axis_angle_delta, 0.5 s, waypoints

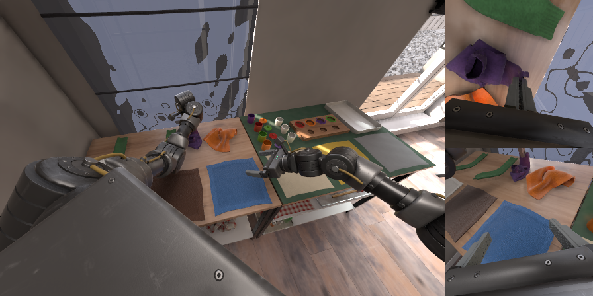R 510 147 859, 0 79 -62, 100 0 0, 110. L 582 585 790, 17 20 -96, 59 76 27, 3. Base. Head 34 49. Camera 115 44 1390, 54 37 -75, 56 -83 0

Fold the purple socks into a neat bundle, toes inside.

right position: 0.0 0.0 0.0
left position: -1.9 -2.5 1.2; rotation: 0.78 -0.61 -0.15 7.6; gripper: 0.0
head: -0.1 0.0
